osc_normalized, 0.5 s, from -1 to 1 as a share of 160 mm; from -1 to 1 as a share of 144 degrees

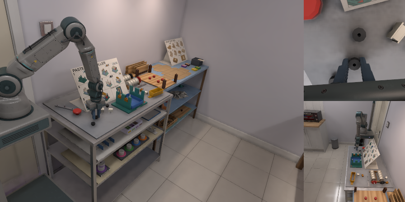R 461 -130 31, 0 0 -100, 99 -14 0, 24. Base. Camera -294 -1007 804, 74 47 -48, 58 -81 12

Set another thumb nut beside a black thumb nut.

[-0.002, -0.001, -0.020, 0.000, 0.000, 0.000, 0.98, 0.000, 0.000, 0.000]
